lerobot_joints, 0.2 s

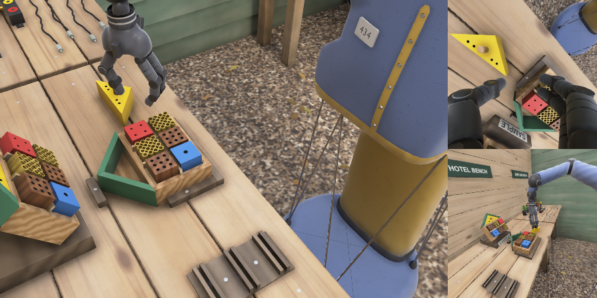R joints 132 55 -126 127 -74 18 30, 602 -327 126, 1 3 -100, -61 80 2, 63, tips 0 -43 176, 15 42 178, -15 42 178. Torso joints 599. Camera 899 483 797, -39 -57 -72, -83 56 1
{"j1.pos": 132.1, "j2.pos": 54.6, "j3.pos": -126.5, "j4.pos": 127.0, "j5.pos": -73.8, "j6.pos": 18.1, "j7.pos": 30.4, "grip.pos": 41, "thumb_x.pos": 0.0, "thumb_y.pos": -43.4, "thumb_z.pos": 176.3, "index_x.pos": 15.2, "index_y.pos": 41.8, "index_z.pos": 177.8, "middle_x.pos": -15.2, "middle_y.pos": 41.9, "middle_z.pos": 178.2, "t1.pos": 598.6}

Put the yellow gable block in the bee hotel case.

{"j1.pos": 133.0, "j2.pos": 58.2, "j3.pos": -127.9, "j4.pos": 125.1, "j5.pos": -75.8, "j6.pos": 17.8, "j7.pos": 41.0, "grip.pos": 41, "thumb_x.pos": 0.0, "thumb_y.pos": -43.8, "thumb_z.pos": 176.3, "index_x.pos": 15.2, "index_y.pos": 41.8, "index_z.pos": 177.9, "middle_x.pos": -15.2, "middle_y.pos": 42.3, "middle_z.pos": 178.3, "t1.pos": 599.1}
